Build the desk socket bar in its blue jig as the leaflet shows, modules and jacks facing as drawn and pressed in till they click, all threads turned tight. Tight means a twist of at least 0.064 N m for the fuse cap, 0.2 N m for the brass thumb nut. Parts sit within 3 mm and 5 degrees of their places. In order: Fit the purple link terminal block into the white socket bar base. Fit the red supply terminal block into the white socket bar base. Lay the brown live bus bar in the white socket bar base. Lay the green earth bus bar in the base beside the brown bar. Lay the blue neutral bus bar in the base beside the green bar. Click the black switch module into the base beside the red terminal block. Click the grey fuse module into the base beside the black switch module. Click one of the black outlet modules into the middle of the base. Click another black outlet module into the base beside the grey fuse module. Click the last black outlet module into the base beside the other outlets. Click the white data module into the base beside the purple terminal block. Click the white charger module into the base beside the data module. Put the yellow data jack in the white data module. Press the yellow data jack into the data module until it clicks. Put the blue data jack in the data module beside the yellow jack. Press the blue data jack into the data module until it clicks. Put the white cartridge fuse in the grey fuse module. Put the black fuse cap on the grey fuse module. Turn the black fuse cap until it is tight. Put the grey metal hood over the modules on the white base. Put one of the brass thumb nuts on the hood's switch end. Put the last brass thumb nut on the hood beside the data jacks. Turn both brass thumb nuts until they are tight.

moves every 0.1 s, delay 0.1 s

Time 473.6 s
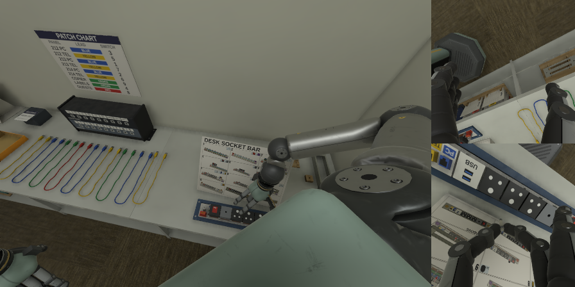C549 R529675317494600498407494463001t500488644i523584643m500507647r477581644e604571324 L369655260500600500429500571126t500576645i523426647m500426647r477426647e356548196 E470550

R440507491
R450511491500500501500
R464515493
R481518495
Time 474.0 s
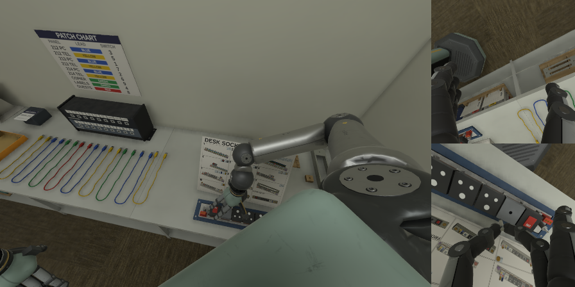C549 R511680314494600498407493463001t500488644i523584643m500507647r477581644e584586333 L370655260500600500429500571126t500576645i523426647m500426647r477426647e357548196 E470550

R495518497
R501511499
hold
R501500500
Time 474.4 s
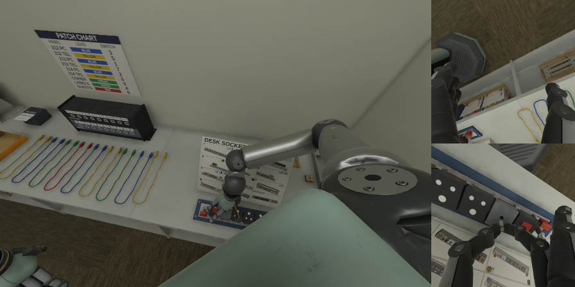C549 R509685314494600498407493463001t500488644i523584643m500507647r477581644e581589333 L369655260500600500429500571126t500576645i523426647m500426647r477426647e356548196 E470550

hold
hold
hold
R502499499
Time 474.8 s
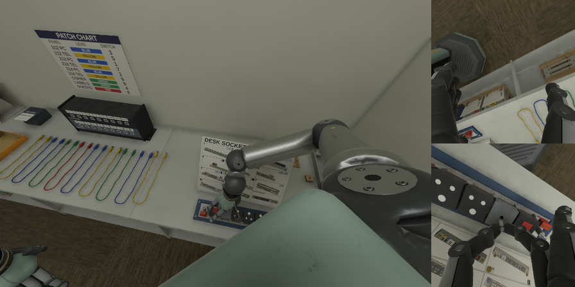C549 R509685314494600498407493463001t500488644i523584643m500507647r477581644e582589333 L369655260500600500429500571126t500576645i523426647m500426647r477426647e356548196 E470550

hold
R502500499
R501500499
hold
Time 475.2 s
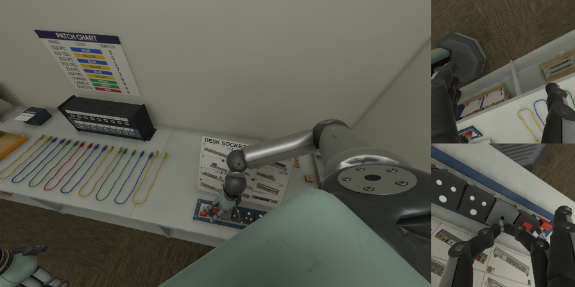C549 R510685314494600498407493463001t500488644i523584643m500507647r477581644e582589332 L369655260500600500429500571126t500576645i523426647m500426647r477426647e356548196 E470550

hold
R500501499498500501500
R499502499496500501500
R500503500496500501500
R499503500496500501500
